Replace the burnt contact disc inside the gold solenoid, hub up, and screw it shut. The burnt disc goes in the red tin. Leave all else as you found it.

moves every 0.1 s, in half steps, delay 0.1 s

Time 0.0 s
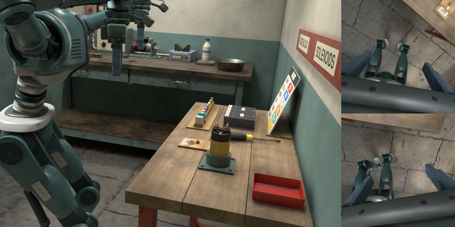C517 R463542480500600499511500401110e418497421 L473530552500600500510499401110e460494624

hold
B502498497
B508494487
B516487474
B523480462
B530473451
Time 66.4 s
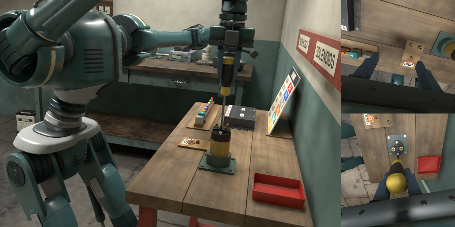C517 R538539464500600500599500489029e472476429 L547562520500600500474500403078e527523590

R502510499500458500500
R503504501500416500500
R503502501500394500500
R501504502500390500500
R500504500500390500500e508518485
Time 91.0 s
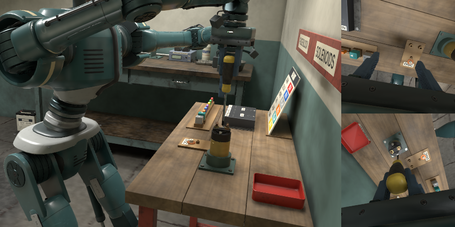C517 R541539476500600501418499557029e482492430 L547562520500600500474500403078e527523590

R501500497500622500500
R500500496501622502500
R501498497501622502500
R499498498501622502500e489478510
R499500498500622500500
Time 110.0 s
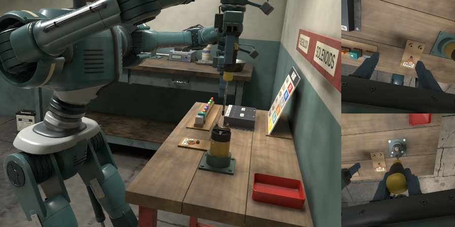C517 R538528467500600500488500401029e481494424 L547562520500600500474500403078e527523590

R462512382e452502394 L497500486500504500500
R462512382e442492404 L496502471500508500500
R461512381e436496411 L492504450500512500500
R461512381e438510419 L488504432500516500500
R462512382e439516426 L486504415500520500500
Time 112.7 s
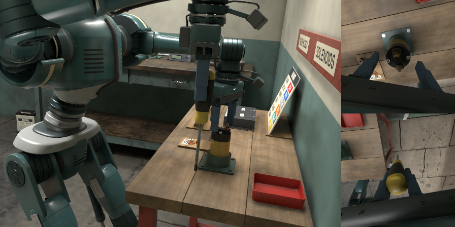C517 R515536395500600500488500401029e445502376 L541575470500600500437500422078e541528545

L500524500500500500500
L498518501
hold
hold
hold
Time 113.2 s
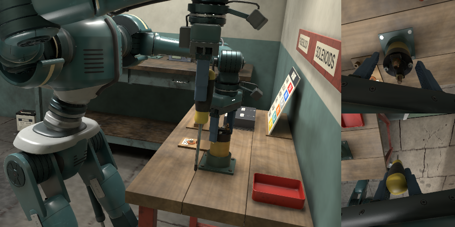C517 R515536395500600500488500401029e445502376 L540582470500600500437500422078e541531545

L500500500500500500460
L500500500500500500460
L500500500500500500460
L500500500500500500460
L500500500500500500460
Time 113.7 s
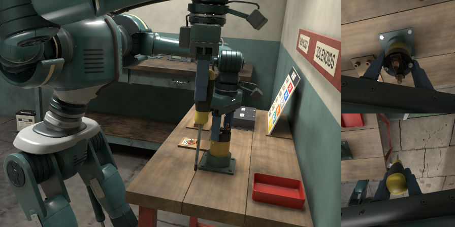C517 R515536395500600500488500401029e445502376 L541582470500600500437500422056e541531545

L500500500500500500490
L500500500500500500490
L500500500500500500490
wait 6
L500498500
L500494500
L500492500
L500492500
L500492500
L500492500
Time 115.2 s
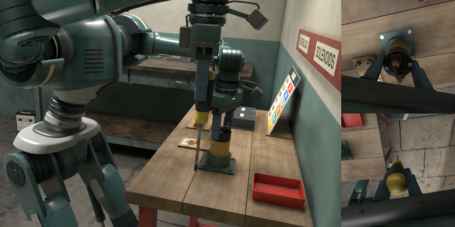C517 R515536395500600500488500401029e445502376 L541581470500600500437500422055e541531545

L500492500
hold
hold
hold
L500486500
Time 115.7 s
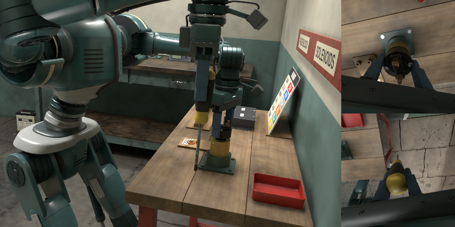C517 R515536395500600500488500401029e445502376 L541579470500600500437500422055e541530545

L499468498
L496450493
L490444480e502466479
L474462453
L456484428
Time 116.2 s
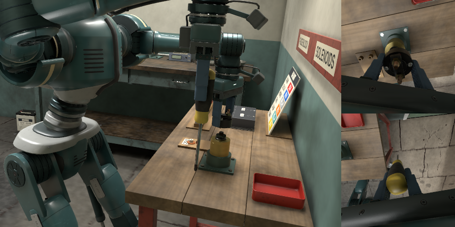C517 R515535395500600500488500401029e445502376 L539569467500600500437500422055e541525543

L448500412
L448506412
L452526419
L459548433
L474574457
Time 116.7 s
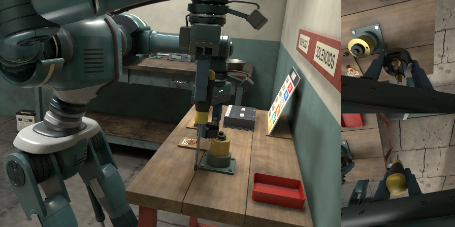C517 R514536395500600500488500401029e445502376 L526572446499600501437500422055e538524522

L488592481
L496596497
L499586503
L499570503
L500554500
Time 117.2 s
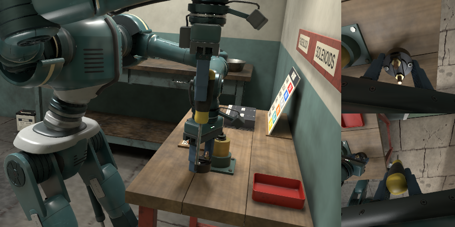C517 R515536395500600500488500401029e445502376 L524595442499600500437500422055e535535516

L500536500
L500524500
L500518500
L500514500
L500508500
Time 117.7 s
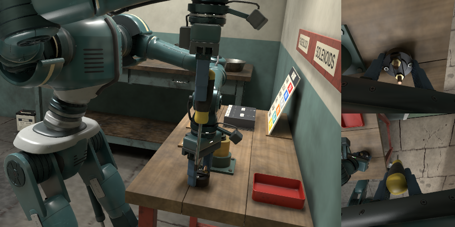C517 R515536395500600500488500401029e445502376 L524603442500600500437500422055e534540516

hold
hold
L500500500
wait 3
L500500500500500500517
hold
hold
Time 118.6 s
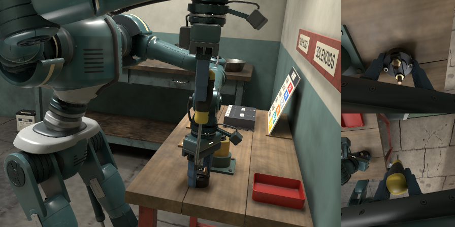C517 R515536395500600500488500401029e445502376 L524603442500600500437500422059e534540516

hold
hold
L500488500
L500474500
L500448500
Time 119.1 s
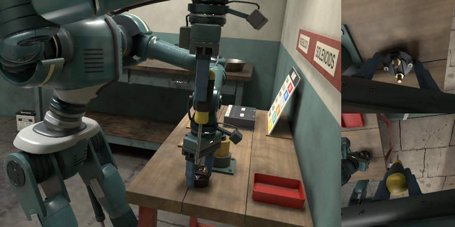C517 R515536395500600500488500401029e445502376 L524602442500600500437500422072e534540516

L500426500
L502408499
L503398501500500500460
L509402513500494500460
L518414531502486499464
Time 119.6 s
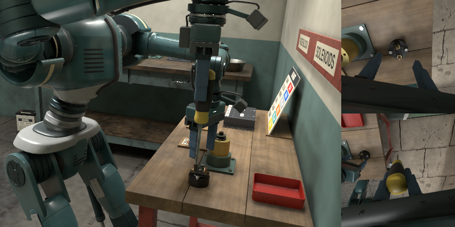C517 R515536395500600500488500401029e445502376 L524580442500600500437500422062e536530517

L531444552502476499500
L542476568500468500500
L546498577500464500500
L545506578501466502500
L539506568501470502500
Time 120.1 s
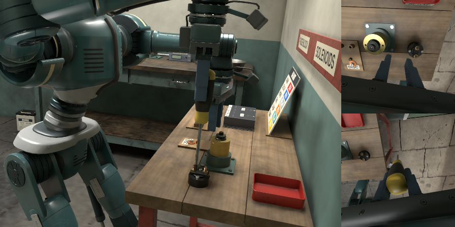C517 R515536395500600501488500401029e445502376 L534570458500600500459500409030e540524530

L533506555500476500500
L523504540500482500500
L516502528502488499500
L509502513502494499500
hold
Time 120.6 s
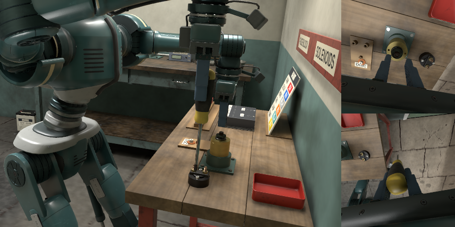C517 R515536395500600500488500401029e445502376 L540571470500600500475500403030e541525544

L501500502
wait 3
L500506500
L498512501
L498522501
L498528501
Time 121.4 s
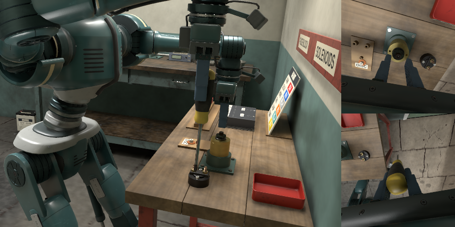C517 R515536395500600500488500401029e445502376 L541573470500600501475501403030e541526545

L499530503
L499524503
L500518500
L499512498
hold
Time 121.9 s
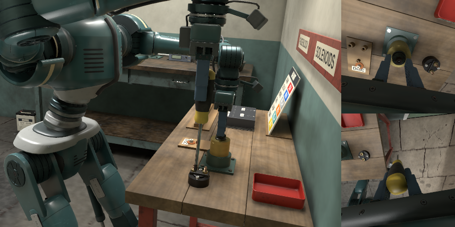C517 R515536395500600500488500401029e445502376 L540579471500600501475501403030e541529545

hold
L500500500500500500470
hold
L501500502
hold
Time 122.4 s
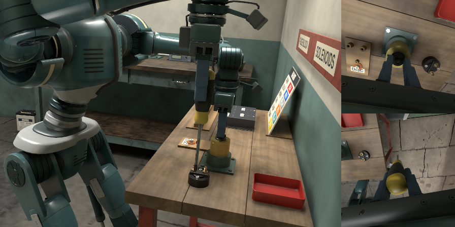C517 R514536395500600500488500401029e445502376 L540580470500600500475500403018e541529545

hold
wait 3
L501486502
L502470499
L507456492
L514456479
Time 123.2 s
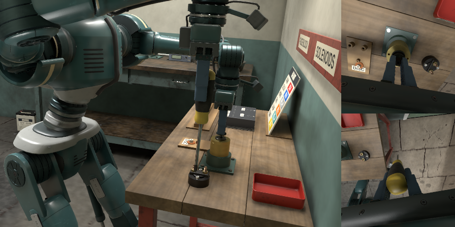C517 R515536395500600501488500401029e445502376 L540577470500600501475501403012e541528545

L534472453
L555488427
L565498413
L568500409
L564500415
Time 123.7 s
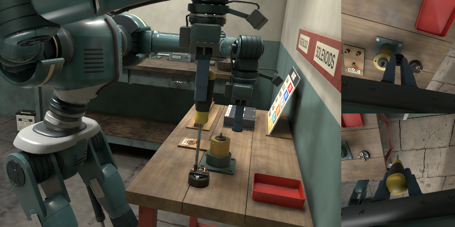C517 R515536395500600500488500401029e445502376 L550571457499600501476501403012e540524530

L559502422
L551514433
L540534446
L533550459
L523558470
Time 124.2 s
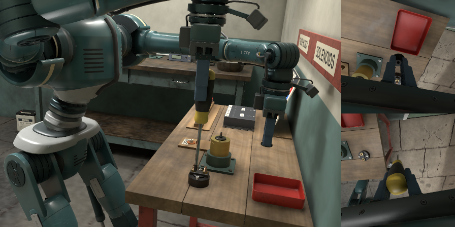C517 R515536395500600500488500401029e445502376 L564574438499600501476500403012e530524505

L512566485
L504566495
L502550499
L502528499
hold
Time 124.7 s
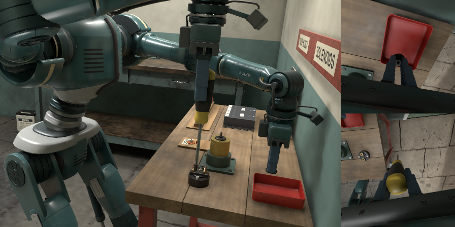C517 R515536395500600500488500401029e445502376 L567589434499600501476500403012e523530494

hold
L498500501
hold
hold
hold
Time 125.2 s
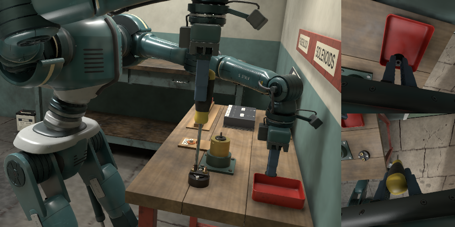C517 R515536395500600500488500401029e445502376 L567591434500600500476500403012e523531494

L500512500
L500524500
L500538500
L500542500
L500538500
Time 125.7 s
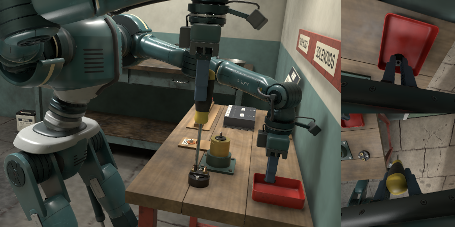C517 R515536395500600500488500401029e445502376 L567596434499600500476500403012e521533493

L500528500499500498500
L500520500
L499516503
hold
hold
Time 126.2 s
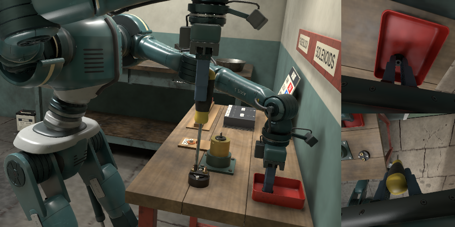C517 R515536395500600500488500401029e445502376 L567603435500600500476500403012e519537491

L500502500
hold
hold
L500502500500500500518
hold
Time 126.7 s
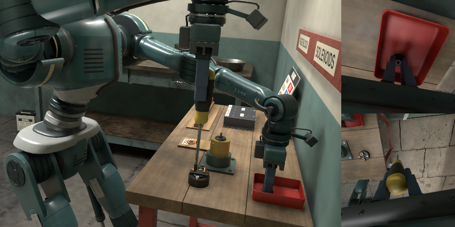C517 R514536395500600500488500401029e445502376 L567603435500600500476500403012e519537491

hold
hold
L500500500
L501486497e489492483
L504464498e505484497
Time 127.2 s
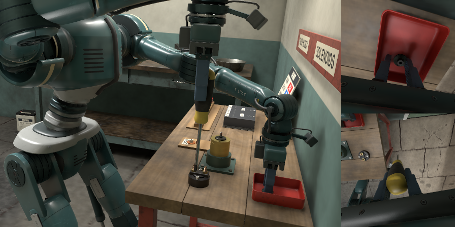C517 R515536395500600500488500401029e445502376 L567602435500600500476500403030e519537492

L499434498e531468525
L502412504e542458537
L498398505e535448534
Re501502502 L494400510e531448534
L483422524501500502500
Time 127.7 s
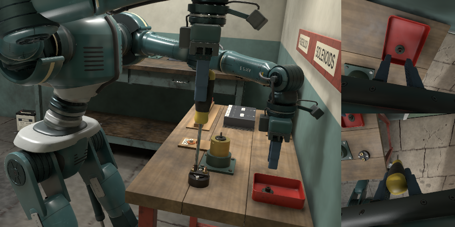C517 R515536395500600500488500401029e445501375 L567582435500600500476500403030e525528497

L472448541
L468464552
L460478566
L447490581
L441500591
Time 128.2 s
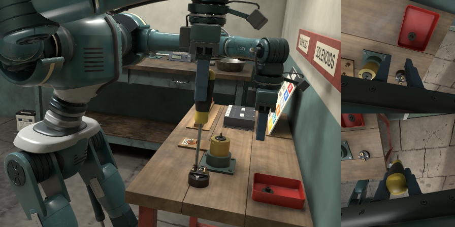C517 R515536395500600501488501401029e445501375 L559570447500600500476500403030e536522516

L438502595
L438502595
L439500596
L441500595
L439502596
